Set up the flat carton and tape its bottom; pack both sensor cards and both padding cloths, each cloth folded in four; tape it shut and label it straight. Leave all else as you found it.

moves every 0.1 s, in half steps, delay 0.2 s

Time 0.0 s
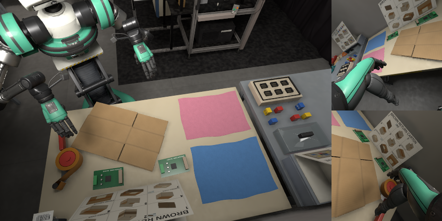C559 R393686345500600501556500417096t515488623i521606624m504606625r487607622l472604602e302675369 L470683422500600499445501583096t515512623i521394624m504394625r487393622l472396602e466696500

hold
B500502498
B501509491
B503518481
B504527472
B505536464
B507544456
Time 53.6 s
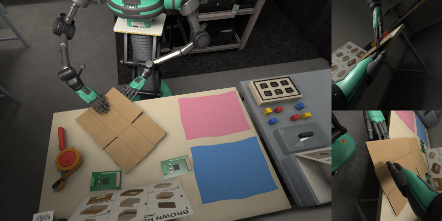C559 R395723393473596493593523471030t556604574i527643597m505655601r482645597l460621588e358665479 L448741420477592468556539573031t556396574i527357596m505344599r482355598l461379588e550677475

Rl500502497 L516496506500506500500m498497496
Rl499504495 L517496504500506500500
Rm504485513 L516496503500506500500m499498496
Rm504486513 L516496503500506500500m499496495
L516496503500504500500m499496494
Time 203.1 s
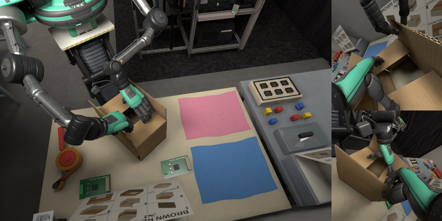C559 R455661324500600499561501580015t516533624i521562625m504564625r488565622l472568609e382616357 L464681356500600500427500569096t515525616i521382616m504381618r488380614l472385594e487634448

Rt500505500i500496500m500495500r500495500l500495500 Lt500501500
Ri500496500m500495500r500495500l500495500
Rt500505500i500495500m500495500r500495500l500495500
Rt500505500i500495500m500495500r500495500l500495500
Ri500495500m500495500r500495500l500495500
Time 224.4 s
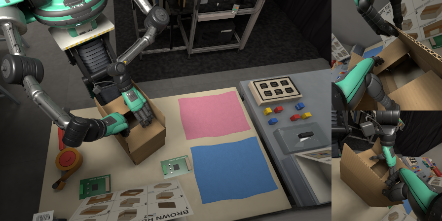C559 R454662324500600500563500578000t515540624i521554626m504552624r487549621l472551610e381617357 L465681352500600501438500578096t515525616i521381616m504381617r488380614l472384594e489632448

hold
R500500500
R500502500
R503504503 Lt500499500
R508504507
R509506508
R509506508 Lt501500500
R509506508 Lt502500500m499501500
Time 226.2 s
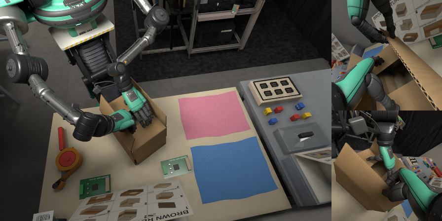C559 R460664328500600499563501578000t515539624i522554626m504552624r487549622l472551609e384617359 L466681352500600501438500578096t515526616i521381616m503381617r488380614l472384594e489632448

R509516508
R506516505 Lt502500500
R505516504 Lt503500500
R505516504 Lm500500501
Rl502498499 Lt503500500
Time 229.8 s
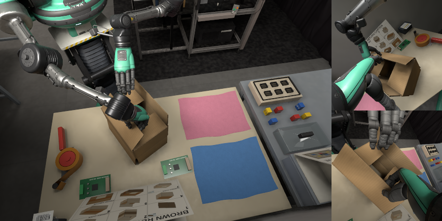C559 R466668333474594479559532574000t515538624i521554626m504552624r487549622l472552610e397613365 L455652379500600499500501600096t515531612i521377612m504376614r487375610l471380590e507622469

R504522501496500507500 L500500500500532500500t500501499r500499499
R503522503496500507500 L500500497500532500500t500501498i500498498m500499498r500498499l499497496
R505522504495500506500 L500500497500532500500i500499499
R505522504495500506500 L501502496502530501500t500501498i500498498m500498498r500498499l499498498
R505522504498498506500 L500502497500530500500i500499499r500499499
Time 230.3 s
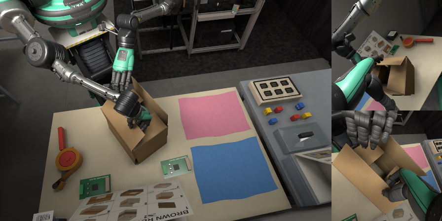C559 R467670334467591474555541572000t515538624i521555626m504552624r487549622l472552610e402610369 L455652380500600500529500596096t515533610i521374611m504374612r487373608l471379588e508620472

R506520502498498506500 L498502496499532502500t500502499i500498499r500499498l499497496
R506520502498500506500 L498504496499532502500i500499499
R503520503496500505500e538480538 L501504496502532501500t500502499i500499499m500499499r500498498l500498498
Re522492524 L501504496502530501500t500501499i500499499
R499514502502500501500 L500502494500528500500m500499499
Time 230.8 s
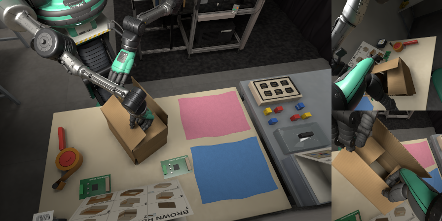C559 R468672335460586468552550569000t515538624i521555626m504551624r487549622l472552610e410605376 L454652379500600499555501584096t515535608i521372609m504372610r487371606l470378587e508620471

R499512502i499488496m500496498r501497498 L498502496500518500500
L498500499500508500500
L500500500
R500512500503498497500
hold
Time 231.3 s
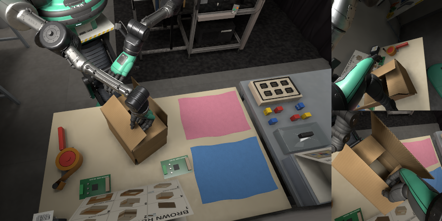C559 R468673335457584466551553568001t515537625i522555626m504551624r487549621l472552610e413604379 L454653378500600500570501571096t515536607i521371608m504371609r487370605l470376585e507620469

hold
hold
R500512503
Re498500496
Rr500498499
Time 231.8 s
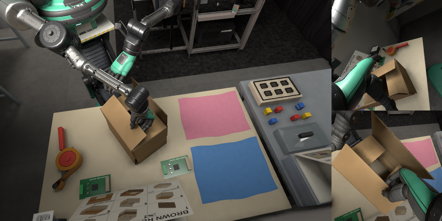C559 R468673335458584466550553568001t515537625i522555626m504551624r487549621l472552610e413604379 L454653379500600499570501571096t515536607i521371608m504371609r487370605l470376585e507620469

hold
hold
hold
hold
hold
Re504504501
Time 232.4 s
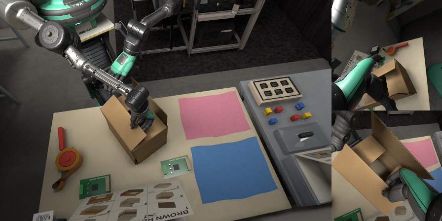C559 R468673335458584466550553568001t515537625i522555626m504551624r487549621l472552610e413603379 L454653379500600499570501571096t515536607i521371608m504371609r487370605l470376585e507619469

Re504504501
R502512501e501504498
Re489504482
Re486506483
Re488504484
Re502496501 L501500498500502500500t500501499i500499499m500499499
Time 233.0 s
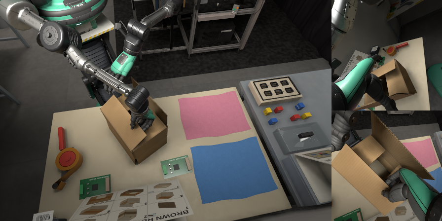C559 R468673335458584466551553568001t515537625i522555626m504551624r487549621l472552610e413604379 L454653379500600499570501571096t515536607i521371608m504371609r487370605l470376585e507620469

R500512503503498500500e493510496 L500502497500510500500
R500514506502498501500e494520500 L500504497500518500500
R499514502500500503500e497518503 L500504497502518501500e496496489
R500514503e500510506 L500500497502514501500
Re499510504
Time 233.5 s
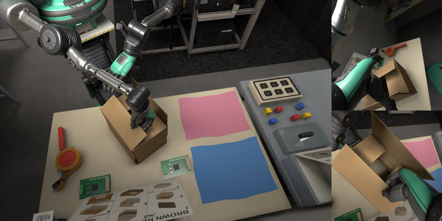C559 R468673335457583465550554568001t515537625i522555626m504551624r487549621l472552610e413605379 L454653378500600499574501567096t515536606i521370607m504370608r487370605l470376585e507620468

hold
hold
R499510502
hold
hold
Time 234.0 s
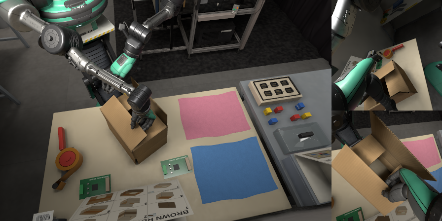C559 R468673336456582464549555567001t515536625i522555626m504551624r487549621l472552610e413605379 L454653378499600500578501562096t515536606i521370607m504370608r487370605l470376585e507620466

L501502498
hold
Rm501498498r501499500l502497499
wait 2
R499510502505500494500t499515495i499491497m500498499l502498499e518478519
R502512501509500489500t500504499i500498499m500499500r500500499l501500500e518476516
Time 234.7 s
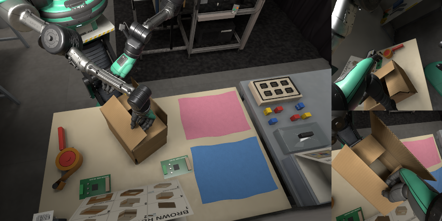C559 R468673336456582464549555567002t515536625i522555626m505551623r488549622l472552610e413605379 L454653378499600500578501562096t515536606i521370607m504370608r487370605l470376585e507620466

R503510500515500486500t500499500i500501500m500501500r500501500l500501500
R503512500513500488500t500501500
R504508495510504488500t499502499i500501500m500501500r500501500l500502500
R505508497508506491500t499503499l500501500
R505508494505508491500t498500499i500503500m500504500r500505500l500504500
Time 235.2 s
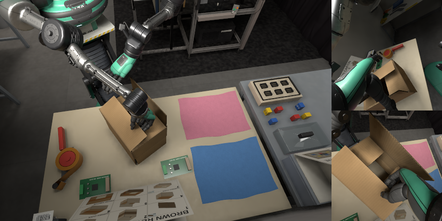C559 R469674336462588470553547571008t516532626i522557626m505553624r488550622l472553610e415602381 L454653378499600500578501562096t515536606i521370607m504370608r487370605l470376585e507620466

R504508495504506493500t498501499i500504499m499504500r500506500l500505500
R507508495505506491500t497496499i499509499m499510501r500515500l499512500
R507508495507506492500t497501498i499503499m500505501r500507500l500506500
R505508494508508491500t497496498i499505500m500508501r500509500l500509500
R502506494505508491500t497499499i500501500m500504501r500503500
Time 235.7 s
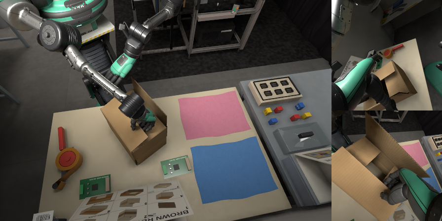C559 R471675335467591476561540569019t516528625i522564626m504560624r488561622l472562610e414602379 L454653378499600500578501562096t515536606i521370607m504370608r487370605l470376585e507620466

R504506493505508491500t496493499i500507500m500509500r500508500l501509500
R504504495507506492500t497495500i500503500m500505500r500504500l500505499
R500506494511506491500t497490500i500508500m500509500r500508500l500508499 L500500497500500497500
R498504493515506486500t498494500i500504500m500504500r500504500l500504500 L500500494
R498504490514506483500t498492500i500506500m500506500r500506500l500507500 L499502492
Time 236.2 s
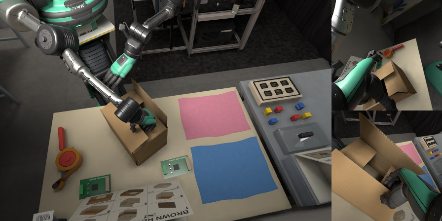C559 R472676335472594483567532567034t515521623i521569625m504570625r488570622l472572609e412603376 L454653378499600500578501562096t515536606i521370607m504370608r487370605l470376585e507620466

R496504489514508483500m500503500l500504500 L502502489500498500500
R497506492516508485500t499496500i500503500m500503500r500503500l500503500 L502500486
R497506495515506486500t500499500r500502500 L502500486
R495508496513504488500t501501501 L503502484
R495508496512504489500t501503501 L507502480
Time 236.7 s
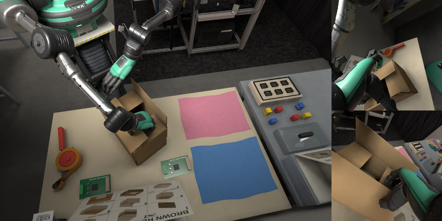C559 R472676333484599496575514565051t513511623i521576626m504577625r487577622l472579609e409603373 L454653376500600500578500563096t515536606i521370607m504370608r487370605l470376585e507620465

R495510496511504491500 L508502478
R493512496511504491500t502504501i500499500m500499500r500499500 L508502478
R494512498509504492500t502504500i500498500 L508502478
R494510498509504492500t502509500i500495500m500498500r500497500l500497500 L510502479
R493510499508502494500t502516498i500491498m500496499 L510504479
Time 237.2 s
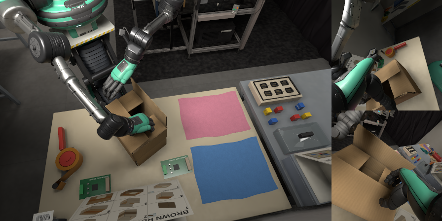C559 R472676332493600505577503563047t513514624i521576626m504577625r487577622l472579609e406604370 L456654371500600500578500563096t515536606i521370607m504370608r487370605l470376585e505620461

R491510498508502494500t503516498i500492498m500495499r500496500l500496500 L510504479
R493510499507502495500t503518496i499491498m500493499 L510504482
R493510499505500497500t502515497i499492499m500494499r500492500l500492500 L510506485
R490510496504500498500t501509499i500494500 L508510488
R487510494t500500501i500499500m500499500 L506516490
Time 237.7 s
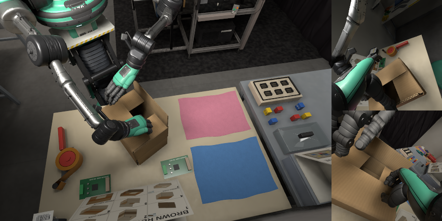C559 R471677332497599510579496562022t515531622i521566624m504570624r488573622l472575609e404605369 L458655366500600500578500563096t515536606i521370607m504370608r487370605l470376585e504620457

R485508493t500499501i500498500 L502520494
R485506493t500499500m500499500 L500520497
R487504491500500500500t501500500i500497499 L498518499
R488504492t501501500i500496499 L500516500
Rt501502499m500499500 L500514500501500498500
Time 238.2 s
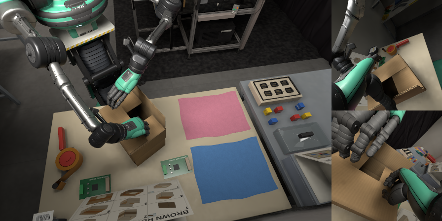C559 R469678330498599511579494562013t516538621i520564624m504568624r488567622l472568609e403606367 L459659364500600500578500563096t515536606i521370607m504370608r487370605l470376585e502621456

R494506498 L501510498
hold
L500500500
hold
Ri500498499
hold
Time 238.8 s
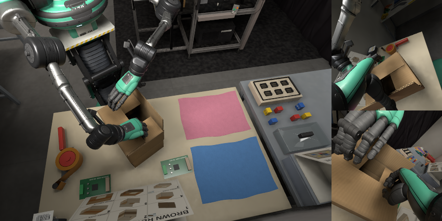C559 R467678329498599511579494562009t517540620i520562624m504567624r488567622l472568609e402606367 L459662364501600500578499563096t515536606i521370607m504370608r487370605l470376585e502622456

hold
hold
R500500500
hold
hold
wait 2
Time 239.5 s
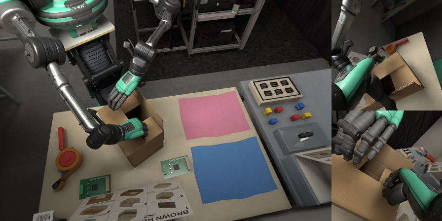C559 R467678330498599511579494562009t517540620i520561623m504567624r488567622l472568609e402606367 L459662364501600500578499563096t515536606i521370607m504370608r487370605l470376585e502622456

R498504499 L497500497
R498506499 L497502495
R498508499 L494502492500502500500
R498510499 L492502491
R500510500 L491502489
R500512500e485526495 L492502488500502500500
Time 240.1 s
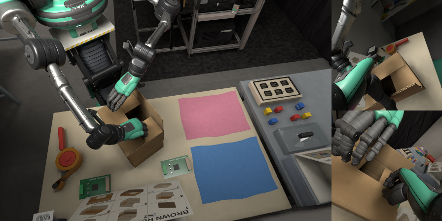C559 R467678329498599511579494562009t517540619i521561623m504567624r488567622l472568609e401607367 L458662363501600500578499562096t515536606i521370607m504370608r487370605l470376585e501623455

R497512500t499499501e483530496 L492502488
R497514500e484528497 L492504488499502502500t500499500
R497516500e493512502 L492504488
R497518500e500502503 L492506491t499499501
R497520500 L497504492
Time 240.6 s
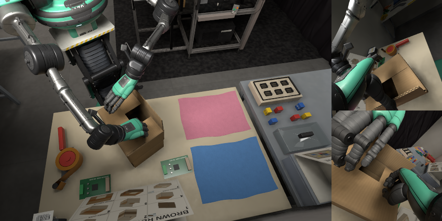C559 R468678330499599511579494562009t517541619i520562623m504567624r488567622l472568609e399612366 L456662360500600500579500561096t516537605i521370607m504370608r487370605l470376585e500623453

R499520502 L498504493t498498502
hold
L500504494
R497520500 L501504496502502501500
Lt497499501
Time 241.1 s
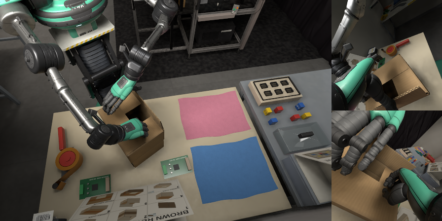C559 R468678330499599511579494561009t517541619i520562623m504567624r488567622l472568609e399612366 L455662359501600500579500561096t516536606i521370607m504370608r487370605l470376585e499623451

hold
Lt498499501i500503503m500503503r500502502l500501501
L503500497t499497502i500502501m500501500r500506505l501503504
L504498495t499495504i500503502m500501500
L505494497
L507494498499502502500t499495504i500502501m500501501l500501501
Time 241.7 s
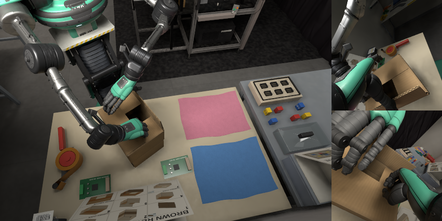C559 R468678330499599511579494561009t517541619i520562623m504567624r488567622l472568609e399612366 L455662360500600500579500561096t516536607i521372609m504371609r487374608l471379588e499623451

L508494499t500496503r500501501
L510496501t500496502i500501501l500501501
L510496501t500496502i500501501m500501501r500501501
L507498501503500500500m500501501r500501501
L498502496503500497500i500501501l500501501
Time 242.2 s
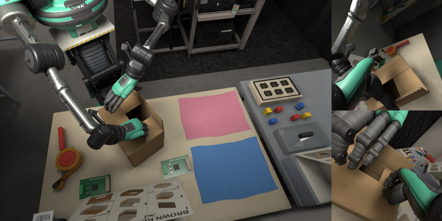C559 R468679330499599511579494561008t517541619i520562623m504567624r488567622l472568609e399612366 L456661360500600499580500560096t515531610i521375610m504372610r487376610l471380590e499622452

L492504491504500495500i500501501m500501501r500501501
L491504489505500494500
L491504489507500492500t500498502l501501501
L491506489508500491500i500501500
L492510488508500491500m500501500
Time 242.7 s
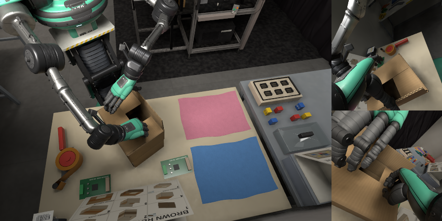C559 R468679330499599511579494561008t517541619i520562623m504567624r488567622l472568609e399612366 L456661359504600503580495560096t515530611i521376611m504374611r487378612l471381591e499621450

L492510488506500490500i500501501m500501501r500501501
L492510491506500490500t500497502
L492512491509500489500
L492512491509500489500m500501500l500501501
L492512491509500489500i500501500
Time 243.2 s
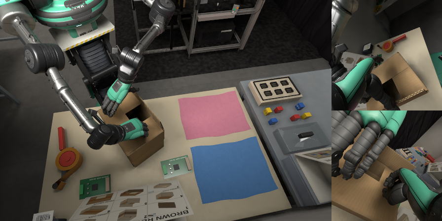C559 R468679330499599511579494561008t517541619i520562623m504567624r488567622l472568609e399612366 L454663358513599509579484560096t515530612i521377612m504375612r488379613l472382592e496619444

L494514492509500489500
L494514492510500488500
L494514492510500485500
L494514492510500485500
L494516492512500486500
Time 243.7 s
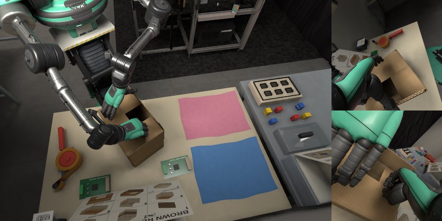C559 R468679330499599511579494561009t517541619i520562623m504567624r488567622l472568609e399612366 L453665357523596518576471558096t515531611i521378613m504376612r488379613l472383593e491617438

L494516492512500486500
L495516493510500485500
L495514493509502487500
L497512495509502489500
L498510493508500491500
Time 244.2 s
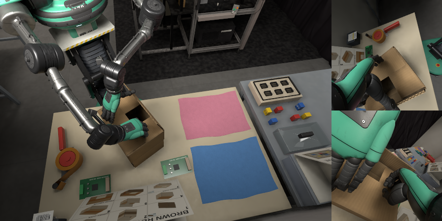C559 R468679330499599511579494561009t517541619i520562623m504567624r488567622l472568609e399612366 L452668357536589527571455554096t515531611i521378612m504376612r488379613l472383593e485614432

L500508494505500494500
hold
L500506497
hold
hold
hold
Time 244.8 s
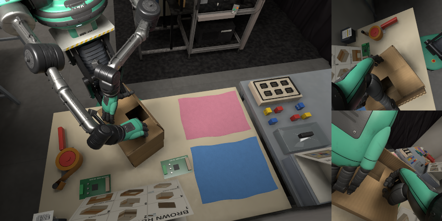C559 R468679330499599511579494561009t517541619i520562623m504567624r488567622l472568609e399612366 L452669356541586531569449552096t515531611i521378612m504376612r488379613l472383593e481613428

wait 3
R497516500
R498510499e492512501
R498502499e484524497
R498494499
R498490499498502499500
R498488499497504497500t500506499i500494500m500494500r500497500l500497500
R494490495497506495500i500494500r500494500l500494500
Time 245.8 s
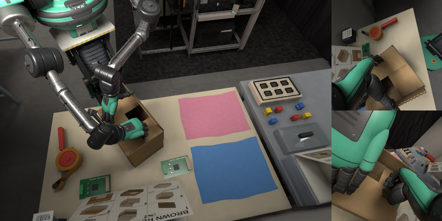C559 R468677330498599511579495561009t517539620i520560623m504567624r488567622l472568609e397615365 L451669356541586530569449552096t516531611i521378612m505376611r488379613l472383593e481613428

R488488492495510493500m500495499r500494500
R482492493494512492500i500496498
R483496496494510495500i500496498
Rt500503499i500494498m500496500
Rt500504499
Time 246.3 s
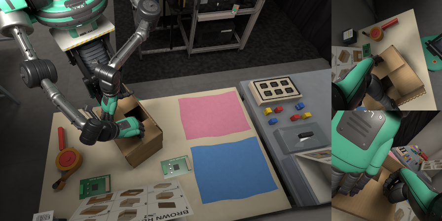C559 R465675329504600506583493556000t517545619i521556623m504561623r488560622l472563609e385628364 L451669356540587530569450552096t516531611i521378612m505373610r488379613l472383593e481613429

Rt498489505i500505502m500502502
Rt499491504i500505502m500503502 L501500498500500500500
Rt500500501i500500501m500500501
Rt502514495i500493498m500496499
Rt502517493i500492497m500495498
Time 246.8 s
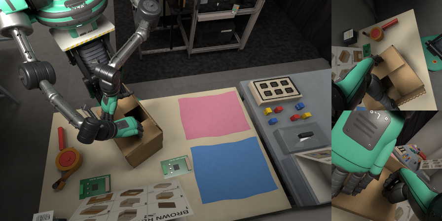C559 R465674328504600505583493555007t515537623i521558624m504560625r488560622l472562609e382630364 L451668356540587529570451552096t516531612i521378612m504375611r488379613l472383593e482613429

Rt501512495i500493497
Rt499488504i500504502m500503502 L500500500500500500500
hold
hold
Ri500504501
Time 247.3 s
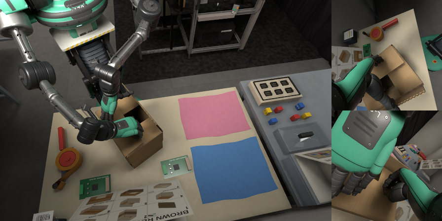C559 R465674328504600505583493555000t515542622i521555624m504557624r488560622l472562609e382630364 L451668356540587529569450552096t516530612i521378612m504375612r488379613l472383593e482613429

Ri500504501 L500500500
Ri500505501
hold
Rm500502500
Rt500501500i500502501m500499500r500498500l501498500
R496502499t500502499i500501500m500499500r500496500l501496500
R491500498501502498500t501508497i500497499m500498499
R491500498t501515495i500493498m500496499l500498500
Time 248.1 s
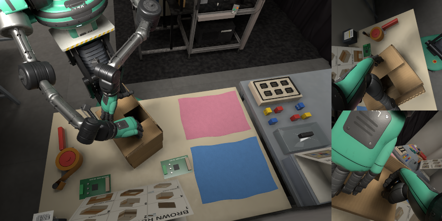C559 R465674328504600505583493555009t515534624i521558625m504559625r488560622l472562609e382630364 L451668356540587529569450552096t516530612i521378612m504375612r488379613l472383593e482613429

Rt502519493i500490497m500495498
Rt501514495
Rt501507497i500495498
R500500500t500498501i500499500m500501501 L500500500
Rt500493503i500502501m500502502
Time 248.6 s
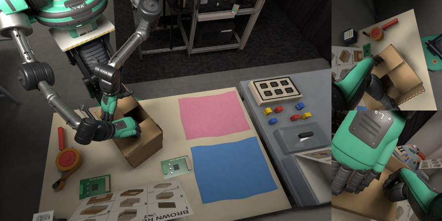C559 R463674328505600506584492554000t515547621i521555624m504554623r488556622l473559609e381631364 L451668356540587529569450552096t516530612i521378612m504376612r488379613l472383593e482613429

Rt500494502m500502501
Ri500501500
Rt500500501
Rt501508498i499496499m500498499
Rt502514495i499494498m500496499
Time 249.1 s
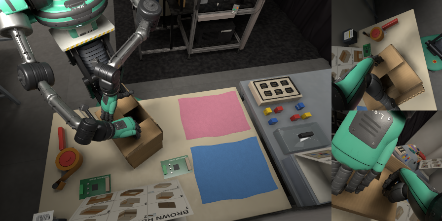C559 R463674328505600506584492554000t515540623i521555624m504556625r488556622l473559609e381631364 L451668356540587529569450552096t516530612i521378612m504376612r488379613l472383593e482613429

R498498499t501510496i500495499m500497499r500501500 Lt499498501i500499500m500499500r500499499l500499499
R498492499t500500499i501500500m500501501r500502500l500501500 L498504499t499501499i500497498m500498499r500496497l499496496
R495490496t500492502i500503501m500505501l500502500 L498506499t499504497i500495497m500497499r500494494l498494494
R492492493500500497500t500491502i500504501m500505501r500502500l500502500 L500506500t500504496m499496498r500494495l498495494
R487496491501502496500 Lt500503497
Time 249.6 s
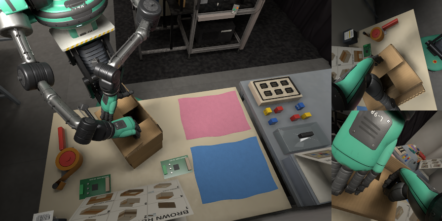C559 R463673328505600506584493554000t515544622i521555624m504554624r488557622l472559609e381631364 L451668356540587529570451552096t515531611i521376611m504375611r487376611l471381590e482613429

R479500490502502494500t500496501l500501500 Lm499495498
R475504489502502494500
R478506492504500495500 Lt500500501m500495499
R482508493504500495500
R490510496
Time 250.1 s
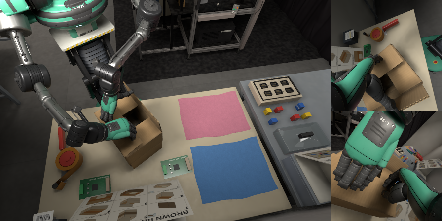C559 R459673326509599507584488553008t515535624i521558625m504558625r488559622l472561609e377633364 L451668356539587529570451552096t515535608i521373610m504373610r487372607l470379588e482613429

R494516498 Lt500499500
R500518497
R500524497
R498528499
R499528502 L501500498500500500500m500502501
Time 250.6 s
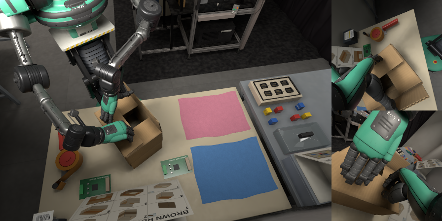C559 R457676325511599509584486553007t516536624i521559626m504558625r488559622l472561609e375634364 L451668356540587529570451552096t515535608i521373610m504369610r487372607l470379588e482613429

R500524500t499496501 L501498498497500503500
R500524500t498492503 L504494498495498509500
Rt498489504 L507486501492498512500m500501500
Rt497487504 L509480502491498513500
Rt497485504 L509478502491498513500i500501501m500502501r500501501l500499499
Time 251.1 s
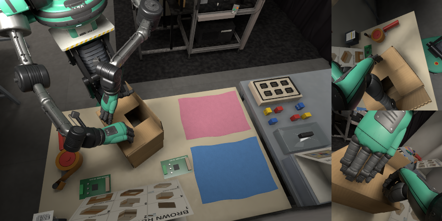C559 R457678325511599508584486553000t517544622i521559625m504558625r488559622l472561609e376634364 L451668356536589527571455554096t515534608i521373610m504371610r487372607l470379588e483614430

Rt496483504 L509478502491498513500r500502502
Rt496482504 L507478504491498513500t500496503i500503502m500502501r500506505l501503503
Rt496481504 L507480504491500513500t500498503i500503503m500503503r500503503
Rt496480504 L510480504492500512500t500495504i500505504m500505504r500505504l501504504
Rt496480504 L513480503492500512500t500492506i500505504m500505504r500506504l501504504
